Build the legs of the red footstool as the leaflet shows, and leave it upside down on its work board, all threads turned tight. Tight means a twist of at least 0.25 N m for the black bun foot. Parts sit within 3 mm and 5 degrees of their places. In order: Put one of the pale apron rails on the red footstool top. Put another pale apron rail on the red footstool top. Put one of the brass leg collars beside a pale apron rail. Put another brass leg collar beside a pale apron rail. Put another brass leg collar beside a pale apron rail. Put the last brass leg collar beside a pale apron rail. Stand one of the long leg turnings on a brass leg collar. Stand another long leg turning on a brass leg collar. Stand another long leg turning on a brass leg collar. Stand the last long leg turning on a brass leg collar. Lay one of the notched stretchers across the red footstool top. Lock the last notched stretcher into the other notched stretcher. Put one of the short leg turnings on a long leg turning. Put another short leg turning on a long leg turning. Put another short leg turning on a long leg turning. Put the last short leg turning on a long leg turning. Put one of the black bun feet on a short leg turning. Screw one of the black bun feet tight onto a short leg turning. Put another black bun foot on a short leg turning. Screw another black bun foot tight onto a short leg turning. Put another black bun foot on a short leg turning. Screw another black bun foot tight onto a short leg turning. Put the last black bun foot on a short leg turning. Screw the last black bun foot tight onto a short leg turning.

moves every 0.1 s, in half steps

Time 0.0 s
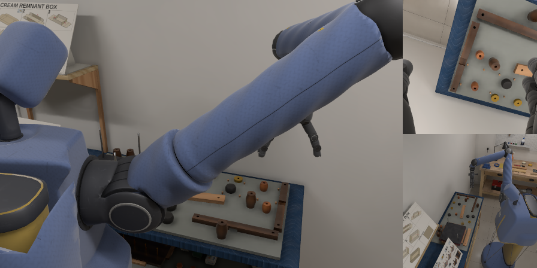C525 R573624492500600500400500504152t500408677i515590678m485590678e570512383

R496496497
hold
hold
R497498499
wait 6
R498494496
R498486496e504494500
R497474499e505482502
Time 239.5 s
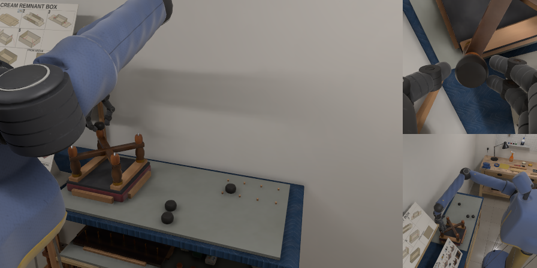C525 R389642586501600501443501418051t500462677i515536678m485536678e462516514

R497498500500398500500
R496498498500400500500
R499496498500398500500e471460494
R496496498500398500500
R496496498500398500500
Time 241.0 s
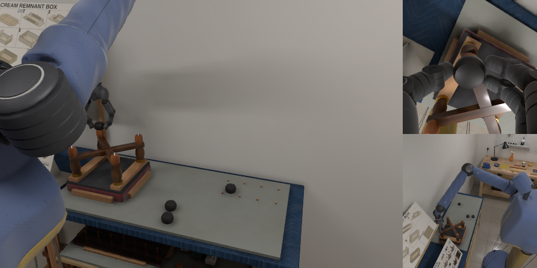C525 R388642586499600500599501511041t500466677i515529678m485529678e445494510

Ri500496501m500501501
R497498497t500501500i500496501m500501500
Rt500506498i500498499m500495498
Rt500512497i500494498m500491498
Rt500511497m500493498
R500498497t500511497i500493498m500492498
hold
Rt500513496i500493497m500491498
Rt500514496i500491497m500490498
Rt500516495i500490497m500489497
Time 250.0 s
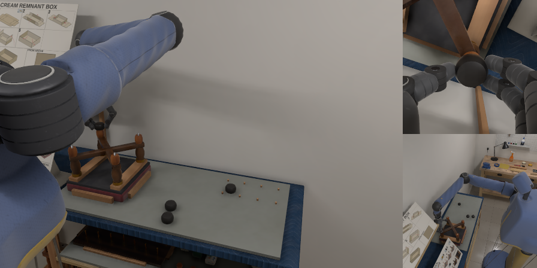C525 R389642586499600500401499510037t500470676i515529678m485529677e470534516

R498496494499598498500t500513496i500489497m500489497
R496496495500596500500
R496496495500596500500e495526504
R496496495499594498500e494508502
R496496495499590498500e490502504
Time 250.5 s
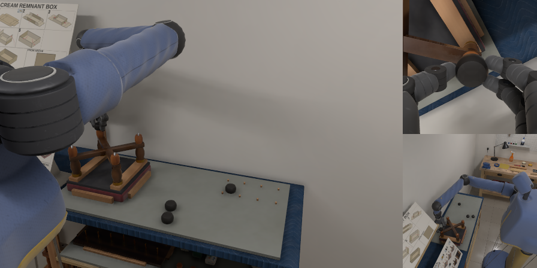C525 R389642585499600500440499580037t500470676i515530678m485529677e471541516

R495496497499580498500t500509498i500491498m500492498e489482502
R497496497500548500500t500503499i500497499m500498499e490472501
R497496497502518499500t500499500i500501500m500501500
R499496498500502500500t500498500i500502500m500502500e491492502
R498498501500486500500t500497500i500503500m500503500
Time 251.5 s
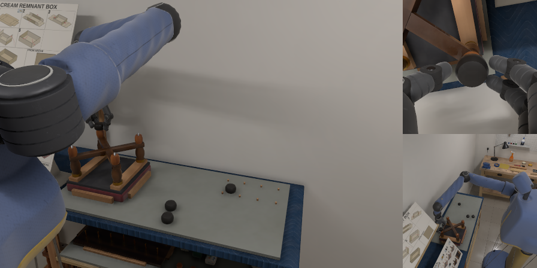C525 R389642586499600500412499547049t500463676i515535678m485535677e468529515

R497498500500404500500t500499500
R497498500500404500500e479468500
R497496500500402500500
R497496500500402500500
R499498498501400502500e479466497
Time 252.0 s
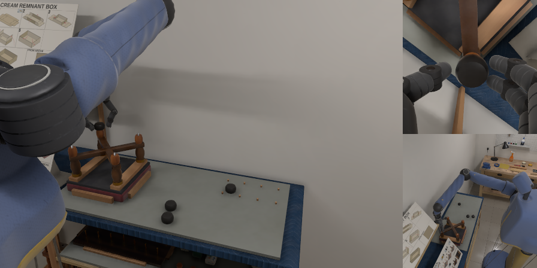C525 R389642586500600499410499456051t500463676i515536678m485536677e463519515

R499498498501398502500
R497496500500398500500
R496496498500398500500e468462496
R496498498500398500500
R497496500500398500500
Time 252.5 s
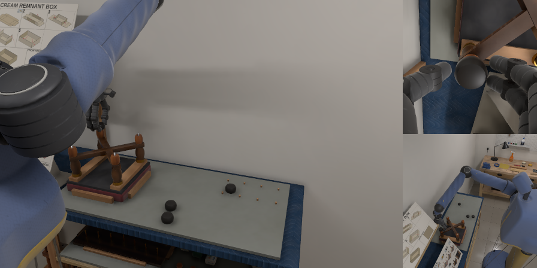C525 R389642586500600499487499401051t500463676i515536678m485536677e456507513

R496498498501398502500
R497496497501398502500e465462493
R500498497500398500500
R496496498500398500500
R496496498501400502500
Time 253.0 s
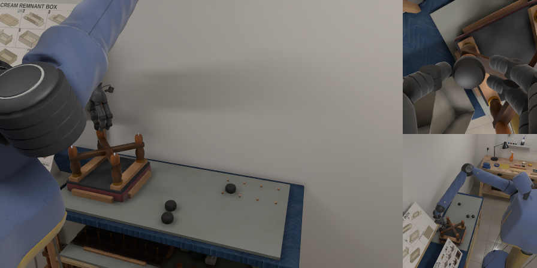C525 R389642586500600500576500435051t500463676i515536678m485536677e446496510

R497496497501398502500e457466490
R500496497500400500500t500501500i500499500m500499500
R497496497500414500500t500510500i500490500m500491500e473488497
R497498497500434500500t500511500i500489500m500489500e504510505
R499500498500462500500t500501499i500501500m500501500e518520508
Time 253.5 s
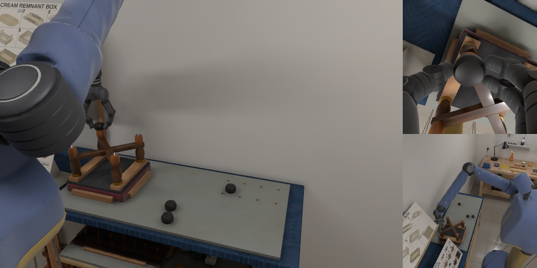C525 R388642586500600500600500507039t500467677i515528678m485528678e439489508

R502500499500484500500t500504498i500501499m500501500e518522508
Rt500510496i500497498m500497498
Rt500514496i500492498m500492498
Rm500494498
Rt500516496i500492499m500492499
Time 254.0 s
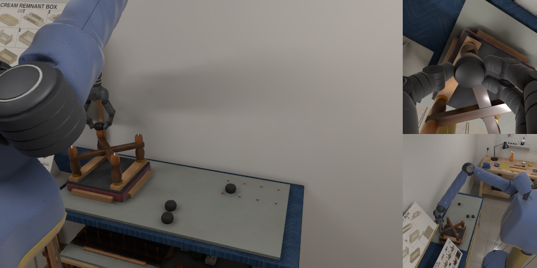C525 R388642586500600500599500512037t500468676i515527677m485528677e441491509

R502496496500502500500i500492498
R502498496500534500500t500516496m500491498e529532512
R503498497500578500500
R503498497500604500500
R502498499500610500500
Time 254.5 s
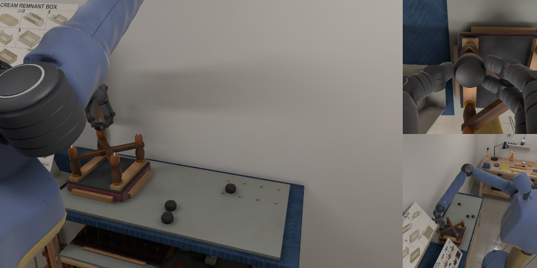C525 R388642586499600501589501454036t500468676i515527677m485528677e449498511

R502498499500608500500
R502498499500606500500
R502498499500606500500e525544510
R502498499499604498500
R502498499500604497500
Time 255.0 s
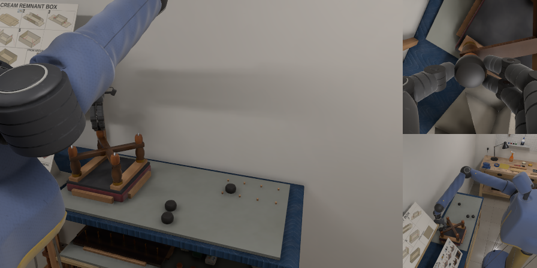C525 R389642586499600500510500401036t500469676i515527677m485528677e458509513

R500498497502604499500
R500498497500604500500
R500498497500600500500
R500498497500598500500e515540505
R500498497500598500500
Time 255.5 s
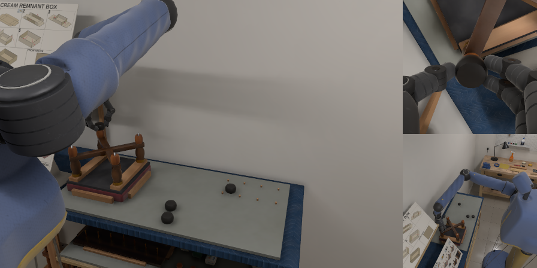C525 R389642586499600500424500435036t500470676i515528677m485529677e465521515

R499496498502598499500
R499498498500598500500
R499498498500598500500t500513496i500489498m500488497e502536506
R499498498499598498500
R497498500499598498500
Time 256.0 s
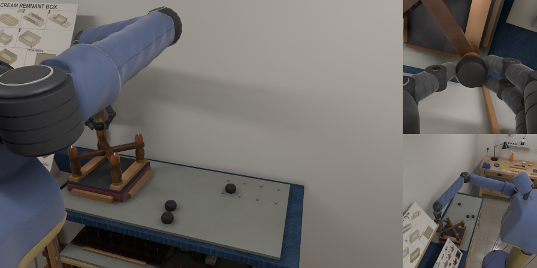C525 R389642585499600500403499524036t500470676i515529677m485530677e469531516

R497496500502596499500
R499496498502596499500e503530503
R499498498500598500500
R497498500499598498500
R497496500499586498500t500508497i500493498m500492498e493520504
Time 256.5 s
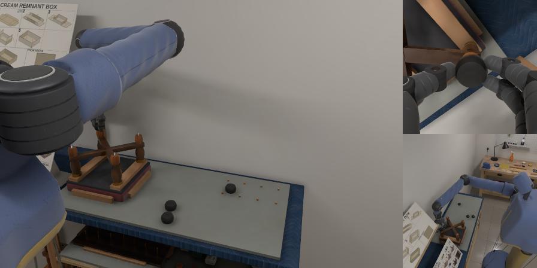C525 R389642585499600500460500592036t500470676i515528678m485529677e470541516

R500496500502550499500t500502500i500499500m500498500e496498501
R500498500502518499500t500499500i500501500m500501500
R502498499t500498500i500503500m500503500e491492502
R502500496499484498500t500498500i500504500m500504500
R499498496500446500500t500496500i500505500m500505500
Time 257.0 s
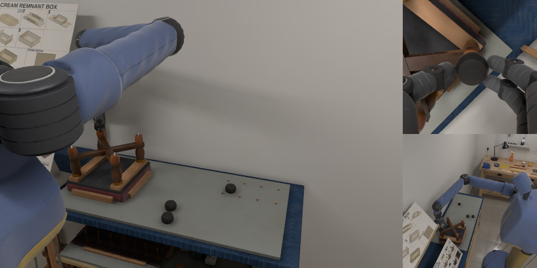C525 R390643585500600500465499594044t500467677i515534678m485533678e470539516

R496498498500414500500t500496500i500504500
R497498500500404500500e486472502
R497496500500402500500i500501500
R497496500500402500500t500499500
R499498498500404500500
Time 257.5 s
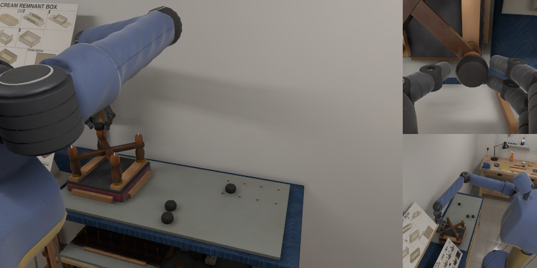C525 R389643585499600500404499528051t500463677i515536678m485535678e469531516

R499498498500404500500e486468499
R499498498500402500500
R497496500502402499500
R496498498502404499500
R497496500500404500500e477466498
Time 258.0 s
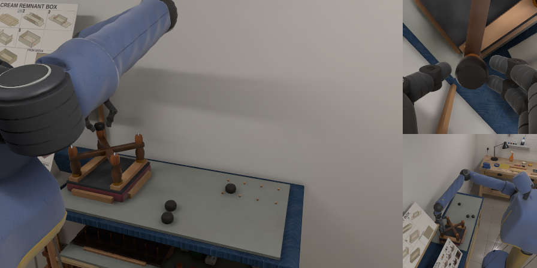C525 R389643586500600501421500439051t500463677i515536678m485535678e465522515

R497498500500402500500
R497496500500402500500
R499496498500400500500e473464497
R497498497500398500500
R496496498500398500500
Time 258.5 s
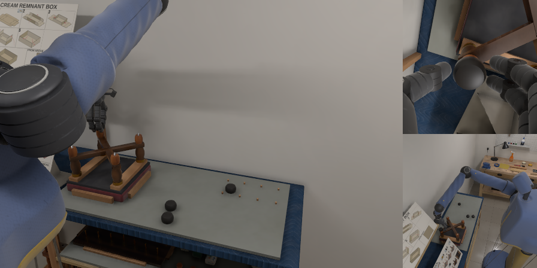C525 R389643586500600500495500400051t500463677i515536678m485535678e459510513

R496496498500400500500e468464496
R496498498500400500500
R499498498500398500500
R499498498500398500500e464464492
R497496497500398500500
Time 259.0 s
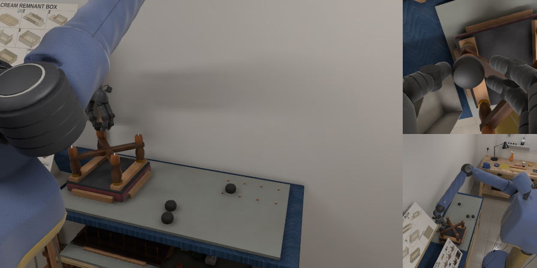C525 R389643586500600500586500449051t500463677i515536678m485535678e449498511

R497496497500400500500t500501500i500499500
R497496497500412500500t500505500i500491500m500492500e475484495
R499496498501432502500t500502500i500499500m500499500e501506502
R499500498500458500500t500507498i500497499m500497499e517522507
R500500497500484500500t500512496i500495498m500495498e516524510
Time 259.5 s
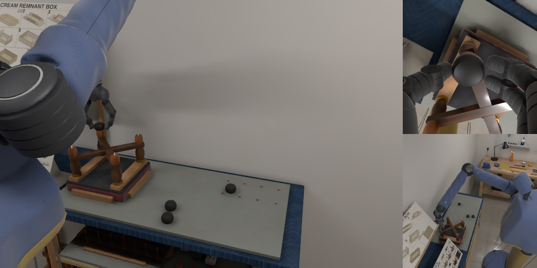C525 R389643586500600501599500510044t500466676i515532677m485532677e446494510

R500498497500496500500t500515496i500491498m500491498
hold
Rt500516496i500492498m500493499
R502496499i500491498m500493499
Rt500516496
R502496499500528500500m500493498e530540511
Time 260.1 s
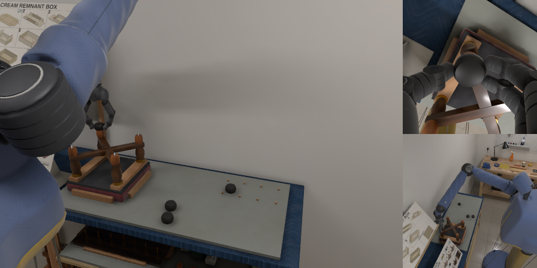C525 R388643585500600501599500512037t500468676i515528677m485527677e447495510

R502496499500570500500
R503498500500598500500
R502498499500604500500
R503496500502604499500
R503498500500606497500
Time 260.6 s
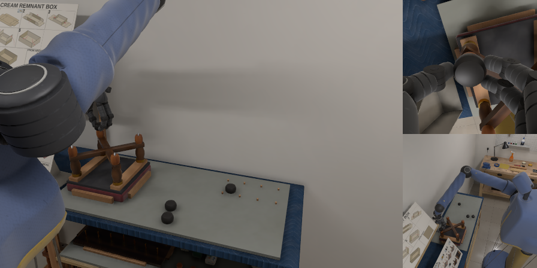C525 R388643586499600501575501434036t500468676i515528677m485527676e458509513

R503498500500602500500
R504498499500594500500
R504498499500588500500e510526505
R504498499500588500500
R503496497500596497500
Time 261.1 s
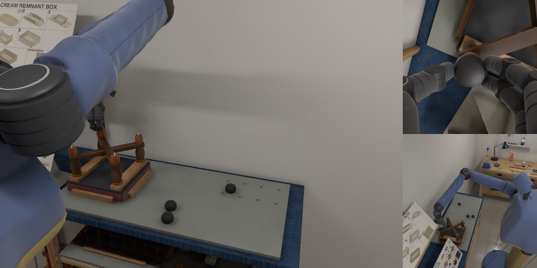C525 R389643586499600501497501400036t500469676i515528677m485527677e464518514

R505496496499600498500e511540506
R505498496500600500500
R503496495502600499500
R503496495500600500500
R502498493500600500500e508536503
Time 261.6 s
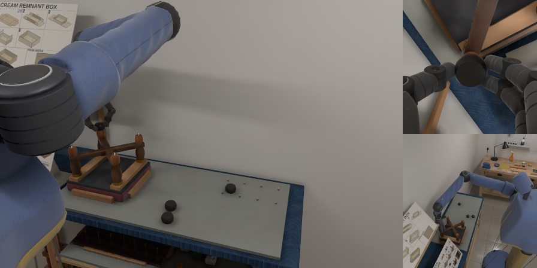C525 R389643586499600501417500444036t500470676i515529677m485528677e468529515

R502496493499600498500t500514496m500490498
R499496493499600498500
R499498493500600500500
R498496494500600500500e498528504
R498496494499600498500
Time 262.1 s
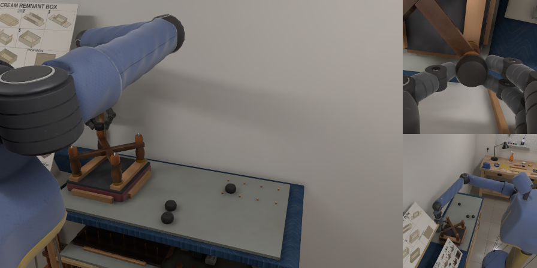C525 R390643586499600501406499534036t500470676i515530677m485529677e471537516

R498498494499598498500t500512496i500488497
R496496495500596500500e497518503
R496496495500592500500e494506502
R496496495499584498500t500509497i500491498m500492498e489484502
R497496497499552498500t500503499i500497499m500497499e486472502
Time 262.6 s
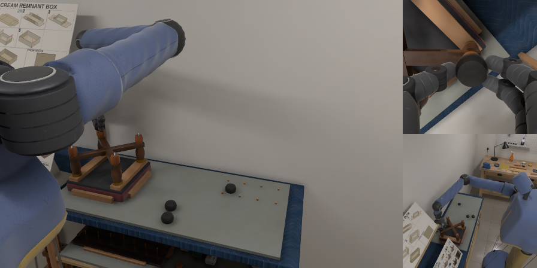C525 R389643585499600501466499594036t500470676i515530678m485529677e471539516

R497498497500520500500t500499500i500501500m500501500
Rt500498500i500502500m500502500e493492501
R499498498499492498500t500497500i500503500m500503500
R497498500499456498500t500496500i500504500m500504500
R496498501500420500500t500495500i500504500m500504500e487474501
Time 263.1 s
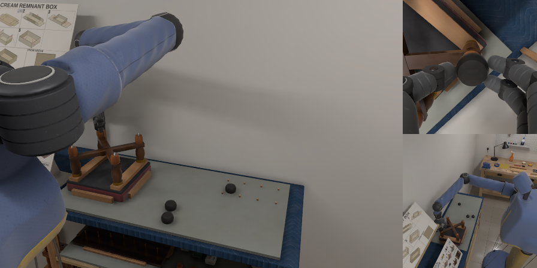C525 R390643585500600500460500592044t500467676i515534678m485533677e469535516

R497498500500406500500
R499496498500404500500i500501500
R499498498500402500500t500499500e490472498
R500498500500402500500
R499496498500402500500e483466499
